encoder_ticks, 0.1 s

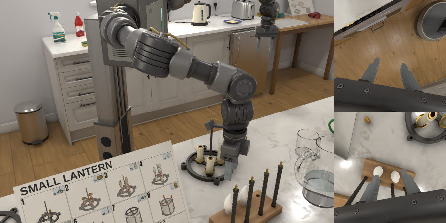R joints 94 53 -116 80 -68 6 126, 532 -490 147, 0 1 -100, 15 99 1, 50. L joints 109 40 -120 78 -76 18 -136, 589 401 271, 0 0 -100, -99 -13 0, 50. Torso joints 929. Base. Camera 581 -1282 759, -27 84 -46, 96 29 -2
3116,2653,727,2959,1279,2122,3486,50,3287,2498,681,2938,1188,2250,504,50,929,0,0,2048

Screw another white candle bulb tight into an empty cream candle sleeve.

3099,2645,722,2847,1282,2157,3444,50,3286,2498,680,2936,1189,2251,502,50,929,0,0,2048
